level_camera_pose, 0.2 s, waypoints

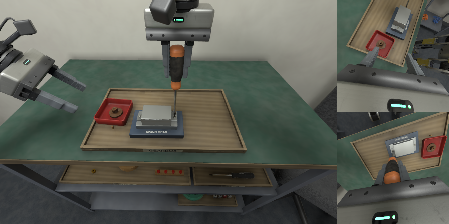R 18 172 291, 0 100 0, -100 0 6, 29. L -233 238 281, 65 75 10, 15 0 -99, 75. Base. Head 3 46. Camera 376, 0 72 69, 100 0 0
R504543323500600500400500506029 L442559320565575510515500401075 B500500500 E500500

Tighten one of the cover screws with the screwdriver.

R504543322500600500410500456019
